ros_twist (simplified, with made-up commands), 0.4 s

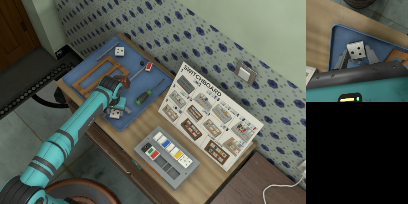R 530 71 36, 0 0 -100, -41 91 0, 50. Camera 33 -493 1500, 39 27 -88, 58 -82 0

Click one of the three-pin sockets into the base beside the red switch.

twist: {linear: {x: -0.001, y: -0.003, z: 0.057}, angular: {x: 0.00, y: -0.01, z: 0.01}}
gripper: {position: 0.034}
